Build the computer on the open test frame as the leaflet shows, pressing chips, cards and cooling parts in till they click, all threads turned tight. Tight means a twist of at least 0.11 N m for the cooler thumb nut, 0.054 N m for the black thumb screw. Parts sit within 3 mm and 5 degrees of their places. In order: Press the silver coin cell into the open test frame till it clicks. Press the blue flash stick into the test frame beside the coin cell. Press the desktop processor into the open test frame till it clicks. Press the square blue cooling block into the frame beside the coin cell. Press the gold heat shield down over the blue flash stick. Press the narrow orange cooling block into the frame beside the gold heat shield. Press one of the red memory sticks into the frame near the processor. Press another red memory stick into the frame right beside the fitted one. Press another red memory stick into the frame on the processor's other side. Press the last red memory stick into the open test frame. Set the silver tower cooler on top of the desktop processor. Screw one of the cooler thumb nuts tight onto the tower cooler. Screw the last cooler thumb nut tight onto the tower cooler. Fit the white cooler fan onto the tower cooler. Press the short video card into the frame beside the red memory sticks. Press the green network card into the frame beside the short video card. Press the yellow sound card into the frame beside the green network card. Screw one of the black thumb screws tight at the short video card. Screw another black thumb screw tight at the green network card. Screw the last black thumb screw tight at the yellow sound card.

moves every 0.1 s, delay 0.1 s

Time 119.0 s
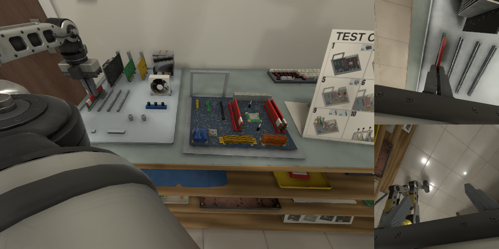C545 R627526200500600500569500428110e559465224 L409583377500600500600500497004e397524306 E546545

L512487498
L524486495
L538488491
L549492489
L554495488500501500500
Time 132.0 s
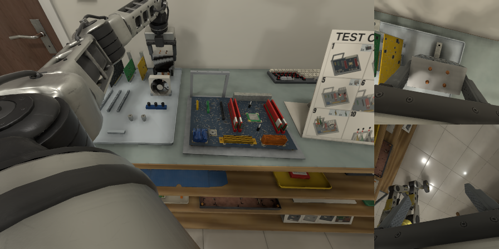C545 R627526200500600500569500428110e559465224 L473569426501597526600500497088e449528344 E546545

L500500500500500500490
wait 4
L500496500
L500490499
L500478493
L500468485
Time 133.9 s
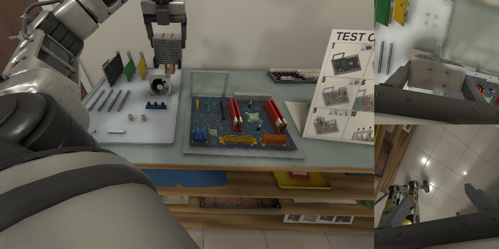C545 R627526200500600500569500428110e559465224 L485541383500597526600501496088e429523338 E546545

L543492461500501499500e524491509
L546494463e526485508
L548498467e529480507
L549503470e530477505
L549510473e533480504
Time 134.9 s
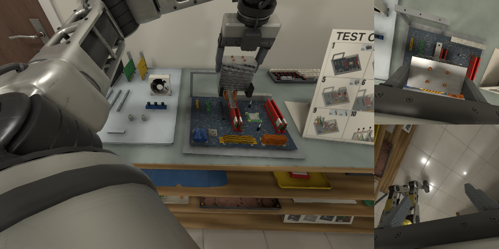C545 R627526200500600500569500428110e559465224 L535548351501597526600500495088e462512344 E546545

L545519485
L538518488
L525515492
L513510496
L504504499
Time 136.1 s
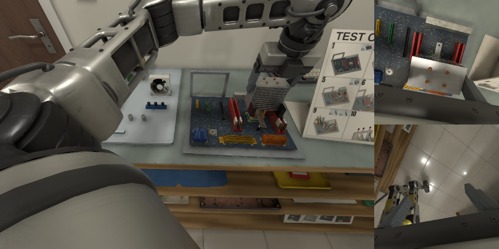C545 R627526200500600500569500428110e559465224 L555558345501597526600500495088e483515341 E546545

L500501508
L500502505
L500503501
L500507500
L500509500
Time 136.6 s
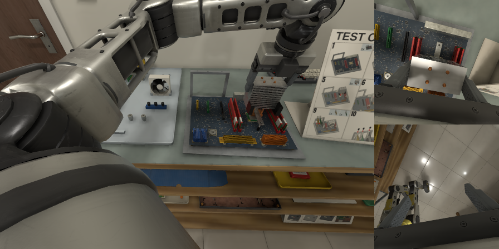C545 R627526200500600500569500428110e559465224 L555560348501597526600500495088e483516341 E546545

L499508500
L499505499
L500502499
hold
hold
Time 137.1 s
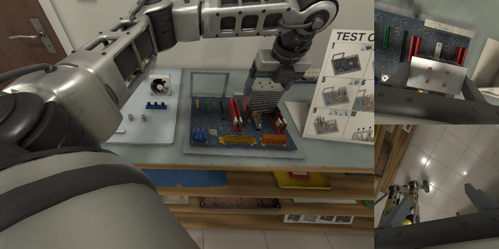C545 R627526200500600500569500428110e560465224 L555563348501596526600500495088e483517342 E546545

L500502500500500500514
hold
L500501500
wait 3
L500496500
L500490500
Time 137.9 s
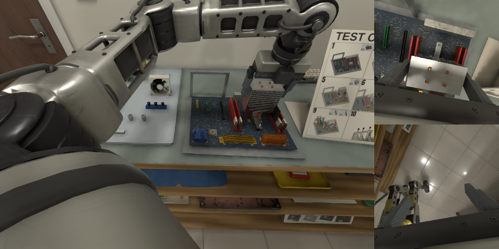C545 R627526200500600500569500428110e559465224 L555564348501597526600500495102e483518342 E546545

L500480500
L497473500
L489472500
L478477500e482487502
L465486500
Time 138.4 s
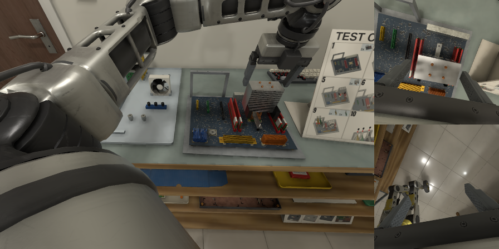C545 R627526200500600500569500428110e559465224 L553554348502596526600500495102e481513341 E546545

L454495500499500500460
L448500501499500500460
L447503500500499500460
L448508500500499500465
L450513500
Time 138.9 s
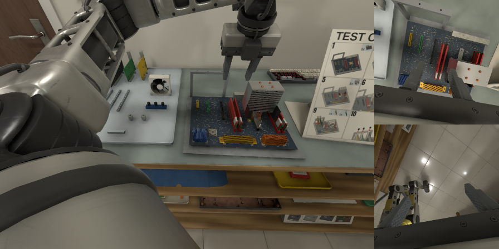C545 R627526200500600500569500428110e560465224 L530550348502597526600499495050e459513344 E546545

L450518500
L451520500
L451521500
L451521500500499501500
L451521500
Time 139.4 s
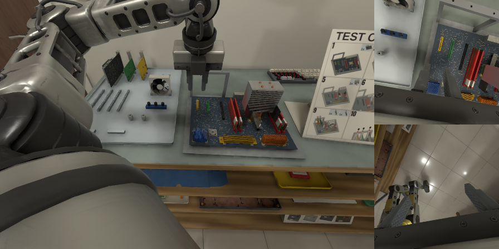C545 R627526200500600500569500428110e559465224 L503559348502597526600499495027e432522339 E546545

L451520500
L451520500
L451520500
L453520500e462514455
L457519500
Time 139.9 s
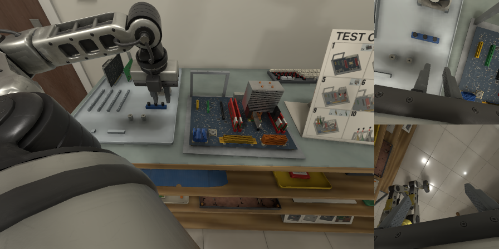C545 R627526200500600500569500428110e559465224 L477570348501596526600500496027e406529320 E546545

L467514500
L478509500
L490504500
hold
L500500500
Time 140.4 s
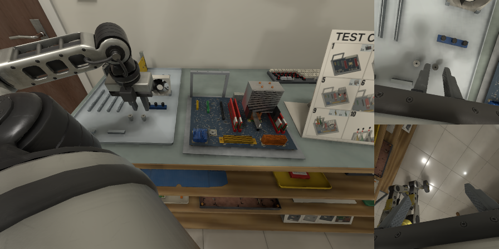C545 R627526200500600500569500428110e560465224 L462577348501596526600500496027e396533305 E546545

hold
L500501500500499500500
L500506500
L500511500
L500517500
L500521500
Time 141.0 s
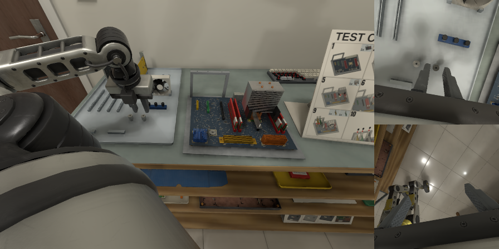C545 R627526200500600500569500428110e559465224 L462579348501596526600500497027e396533305 E546545

L500517500
L500510500
hold
L500501500
hold
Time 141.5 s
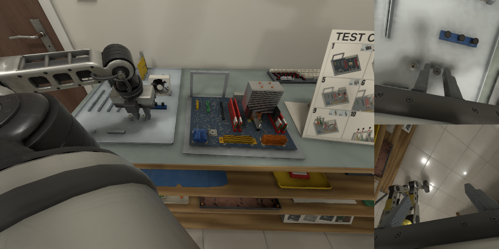C545 R627526200500600500569500428110e559465224 L462587348501597526600500497027e395532304 E546545

L500500500500500500483
hold
hold
hold
hold
L500500500500500500494
L500500500500500500504
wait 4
L500495500
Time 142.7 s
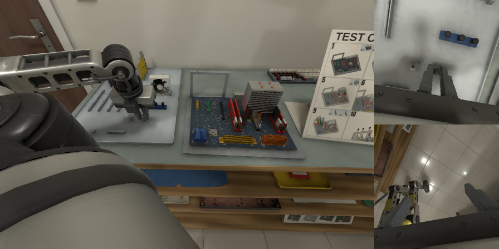C545 R627526200500600500569500428110e559465224 L462587348501597526600500497015e395532304 E546545

L501490500
L505483499
L511478498e508504513
L525478496
L538482494
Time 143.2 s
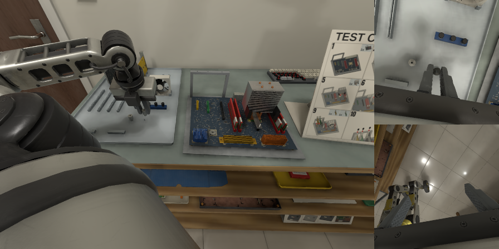C545 R627526200500600500569500428110e560465224 L465579348501596526600500497015e397533307 E546545

L548486492
L554488491499501500500
L556488491
L556488491
L556488491
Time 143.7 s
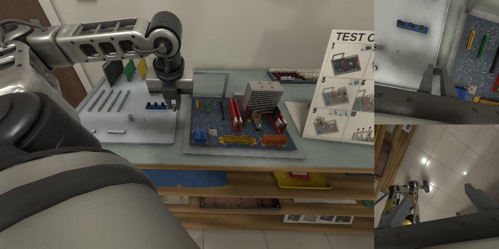C545 R627526200500600500569500428110e559465224 L492571343501597525600500496015e417527330 E546545

L556489491
L556488491e561483520
L556488491501501500500
L556487491
L556489491500501499500
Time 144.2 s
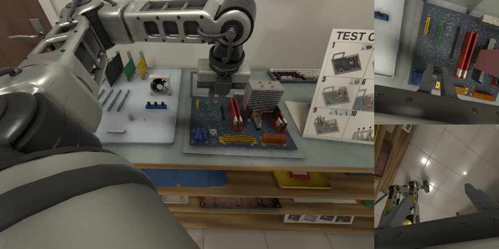C545 R627525200500600500569500428110e559465224 L521565339500597526600501496015e449518344 E546545

L556491491
L555494491500501499500
L548502492
L539512494
L525524497
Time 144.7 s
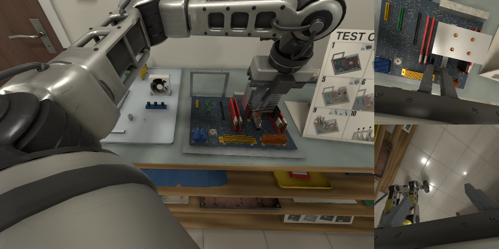C545 R627525200500600500569500428110e559465224 L549563334501597526600500495015e478515343 E546545

L512530498
L503526500
L500517500
L500508500
L500503500
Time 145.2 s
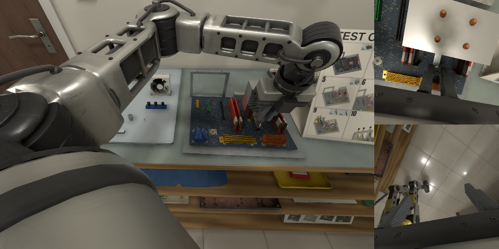C545 R627525200500600500569500428110e559465224 L554574333502597526600500495015e485520342 E546545

hold
hold
L499502500
L499504500
L500507500
L500508501
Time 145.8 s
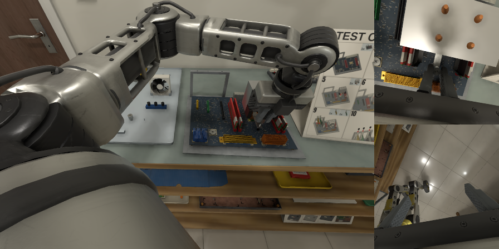C545 R627525200500600500569500428110e559465224 L554576333502597526600500495015e485521342 E546545

L500507500
L500504500
L500502500
hold
hold
L500502500500524507500e499496500
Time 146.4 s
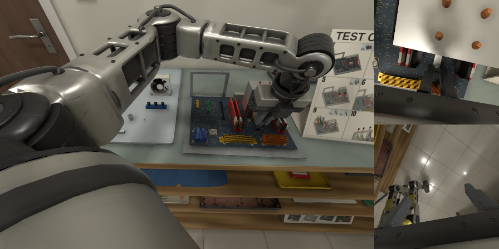C545 R627525200500600500569500428110e559465224 L554578333502597526600500495015e485522342 E546545

L500502500501547513500
L499502500501557516500
L499501500501558517500
L499501500501559517500
L500501500502559517500
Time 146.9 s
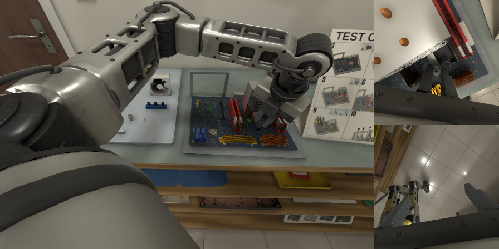C545 R627526200500600500569500428110e559465224 L554578333502597525568517429016e484521342 E546545

L500502500502558517500e504494498
L500502500502558516490
L499502500502558516500
L499502500502559516500
L500502500501558516500
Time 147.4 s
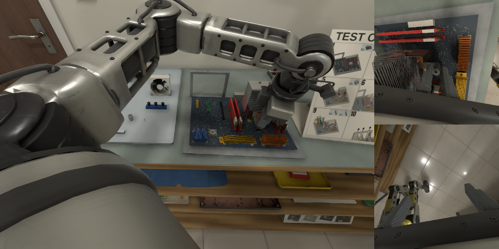C545 R627526200500600500569500428110e559465224 L554578333501597526456523413016e485519341 E546545

L500502501501558516500
L499502501501558515500
L499502501501558515504e498496500
L499502501501558515500
L499502501501558516500
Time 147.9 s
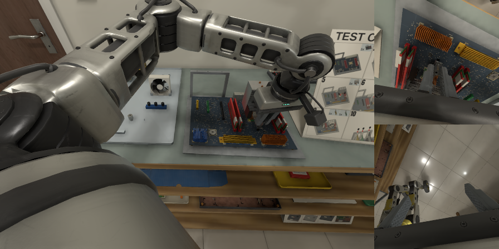C545 R627526200500600500569500428110e559465224 L554578333502597526400502499014e485517341 E546545

L499502501501558517500
L500501501501558517500
L500501501501558517500e503494498
L500501501502558517500
L500501501502558516500
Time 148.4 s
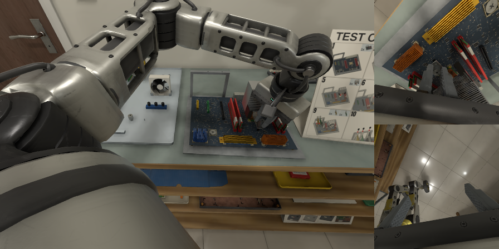C545 R627526200500600500569500428110e560465224 L554578333502597525453479586016e485516341 E546545

L500501501502554515510
L500501501502535510506
hold
L500500500501502501500
hold
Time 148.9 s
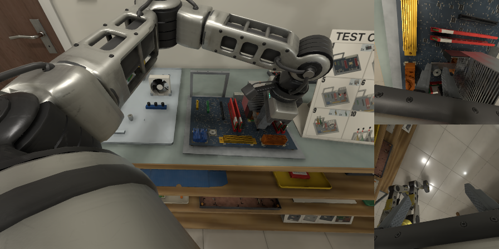C545 R627526200500600500569500428110e559465224 L554579333501597526516474595022e485515341 E546545

hold
L500500500500476493500
L500500500499452487500
L500500500499441484500
L500500500499441484500e500500500
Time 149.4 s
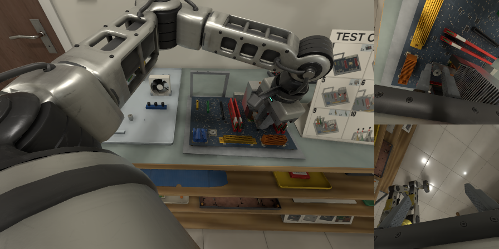C545 R627526200500600500569500428110e559465224 L554579333501597526470476592022e485516341 E546545

L500500500499441484500
L500500500499440484500
L500500500499440484500
L500500500499441484500
L500500500499441484500
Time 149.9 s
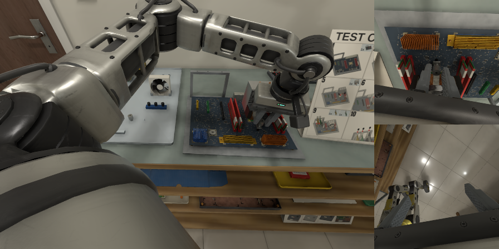C545 R627526200500600500569500428110e559465224 L554579333501597526401497514022e485517341 E546545

L500500500499440484500e500500500
L500500500499440484500
L500500500500441484500
L500500500500441484500
L500500500499441484500
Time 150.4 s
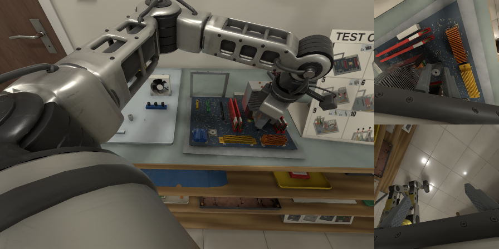C545 R627526200500600500569500428110e559465224 L554579333501597526444522420022e485518341 E546545

L500500500499440484500
L500500500499440484500
L500500500499441484500e500501500
L500500500499441484500
L500500500499441484500
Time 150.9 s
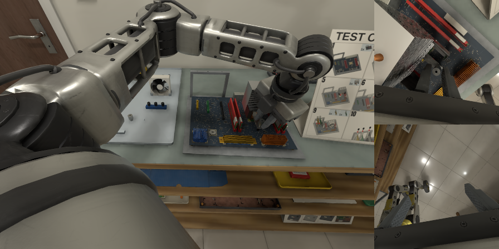C545 R627526200500600500569500428110e559465224 L554578333502597526550521416022e485520341 E546545

L500500500499440484500
L500501500499440485500
L500500500499441485500
L500500500500441484500e501503500
L500500500500440484500
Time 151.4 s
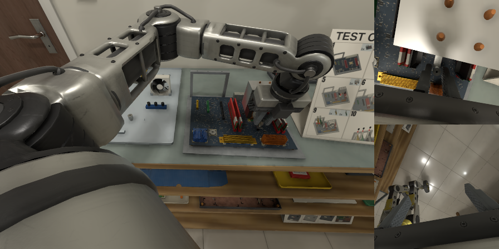C545 R627525200500600500569500428110e559465224 L554578333501597526600497507022e485522342 E546545

L500500500499440484500
L500500500499445485488
L500500500500465491500
L500500500500486496500
hold
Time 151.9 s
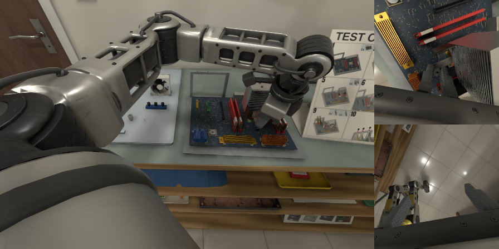C545 R627526200500600500569500428110e559465224 L554579333501597526557478579016e485525342 E546545

L500500500500500500493
L500500500501501500500
L500500500501501500504
hold
hold
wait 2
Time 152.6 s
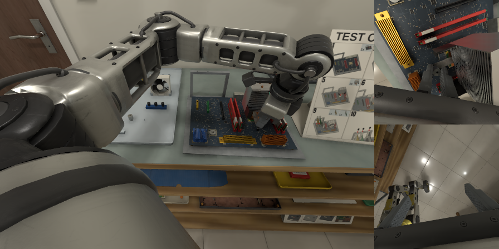C545 R627526200500600500569500428110e559465224 L554579333501597525557479580016e485525342 E546545

L500500500501524506500e499495500
L500500500501548512500
L500500500502558515500
L500501500502559515500
L500501499501560516504
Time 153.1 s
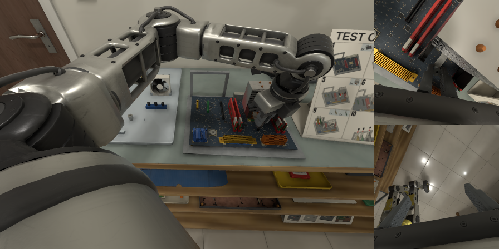C545 R627526200500600500569500428110e559465224 L554578333501597526596491527015e485523342 E546545

L500501499500560516500e501493499
L499501499500559516500
L499500499501559517500
L499500500502560517500
L499500500502560518500
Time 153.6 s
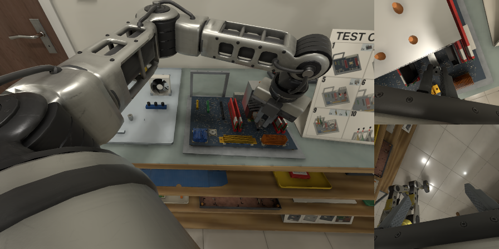C545 R627525200500600500569500428110e559465224 L554578333503597525567517428016e484520342 E546545

L499501500502559518500
L499501500502559517504
L499501500502560517500e501494499
L499501500502560517500
L499501501502559517500
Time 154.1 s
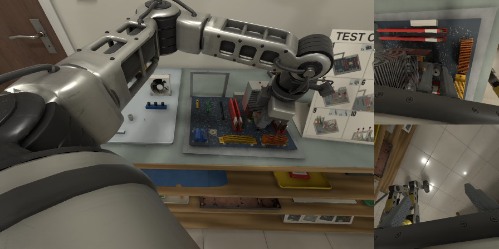C545 R627526200500600500569500428110e559465224 L554578333502597525462524411016e485519341 E546545

L499501501501559516500
L499501501501559516500
L499501501501559516500
L500501501501559516504
L500501501501559516500e500495499
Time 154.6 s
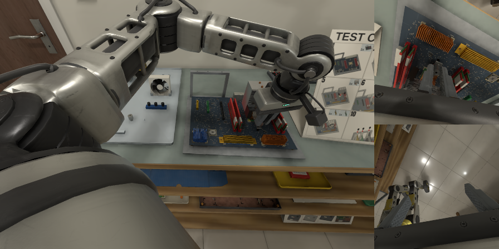C545 R627526200500600500569500428110e559465224 L554578333501597526400503495014e485517341 E546545

L499501501501560516500
L499501501501560517500
L500501501502559517500
L500501501502559517500
L500501500502560517500
